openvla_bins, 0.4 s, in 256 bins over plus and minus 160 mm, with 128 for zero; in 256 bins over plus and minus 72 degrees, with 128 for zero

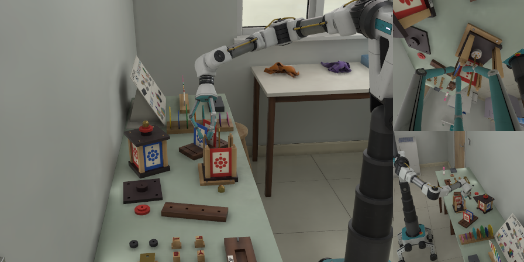R 39 18 1732, 0 97 -22, 100 -1 -7, 23, tips 0 -18 199, 16 9 200, -15 9 200. Base. Camera 872, -3 -92 -40

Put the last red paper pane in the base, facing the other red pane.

129 115 134 130 153 139 35 128 128 128 128 128 128 128 128 128 128 128 128
